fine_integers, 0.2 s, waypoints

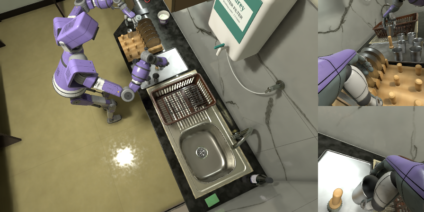R 603 -205 1007, 3 15 -99, 97 -25 -1, 47, tips 15 15 124, 24 77 125, 6 76 126, -10 42 56. L 521 243 1023, -11 -29 -95, -66 74 -15, 64, tips 14 -7 125, 23 -86 125, 7 -86 125, -10 -40 66. Base. Camera 288 -969 2293, 12 33 -94, 92 -39 -2
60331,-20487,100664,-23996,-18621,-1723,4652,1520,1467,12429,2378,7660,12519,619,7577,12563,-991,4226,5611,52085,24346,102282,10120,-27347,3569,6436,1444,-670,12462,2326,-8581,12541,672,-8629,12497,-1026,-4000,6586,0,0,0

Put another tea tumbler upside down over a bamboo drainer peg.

59896,-20427,102024,-22757,-18133,-3320,3203,1610,2964,12223,2284,6906,12415,619,6821,12402,-989,4230,5603,53032,22493,103679,10751,-25675,4975,6447,1454,-633,12463,2320,-8557,12538,670,-8635,12493,-1025,-4016,6519,22,-2,0
